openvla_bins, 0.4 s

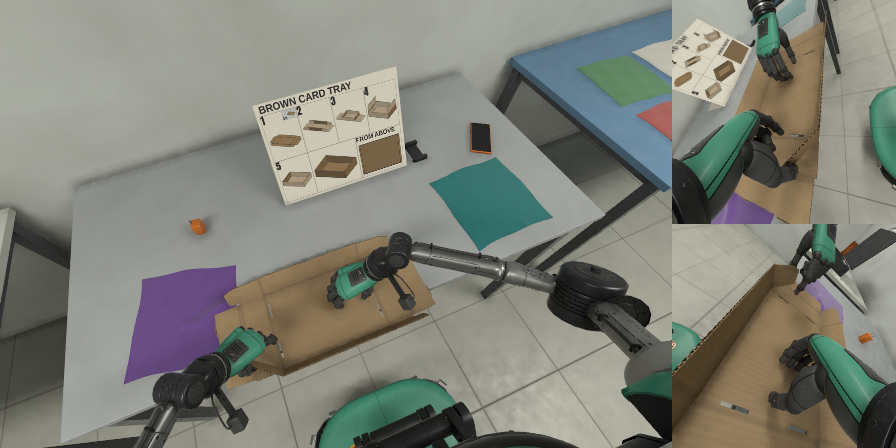R 41 193 796, 3 51 86, -96 25 -11, 48, tips 15 15 124, 21 78 125, 4 78 126, -12 78 122, -28 80 109. L -170 302 704, 4 52 85, -58 71 -41, 31, tips 15 -21 124, 15 -90 125, 6 -44 75, -10 -40 66, -21 -39 60. Base. Camera 1601, -4 -51 -86

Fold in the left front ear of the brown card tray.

128 128 128 128 128 128 122 129 129 128 128 128 129 128 128 128 128 128 128 128 128 128 158 110 135 128 128 128 80 127 132 128 129 133 128 128 128 128 128 128 128 128 128 128 128 128 128
